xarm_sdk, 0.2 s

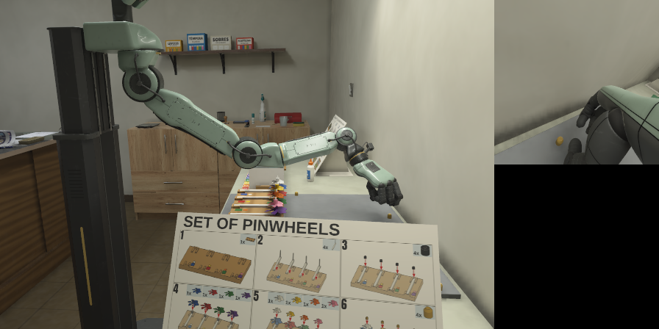R 872 -9 61, 20 5 -98, 51 -86 6, 12, tips 22 35 128, 24 78 130, 8 52 89, -13 48 80. Base. Camera 476 -1281 498, -5 97 -22, 100 5 -2
arm.set_servo_cartesian([872.5, -9.0, 61.4, 176.6, -11.7, 31.3])
arm.set_gripper_position(85)
arm.move_thumb(21.8, 34.7, 128.5)
arm.move_index(23.6, 78.2, 130.1)
arm.move_middle(8.2, 52.5, 89.2)
arm.move_ring(-13.0, 48.1, 80.0)
base.move(0.0, 0.0, 0.0)

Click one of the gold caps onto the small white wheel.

arm.set_servo_cartesian([878.6, -11.1, 54.5, 176.2, -11.9, 30.7])
arm.set_gripper_position(89)
arm.move_thumb(21.9, 34.1, 128.7)
arm.move_index(23.6, 78.1, 130.0)
arm.move_middle(8.2, 52.5, 89.3)
arm.move_ring(-13.0, 48.1, 80.1)
base.move(0.2, 0.0, 0.0)
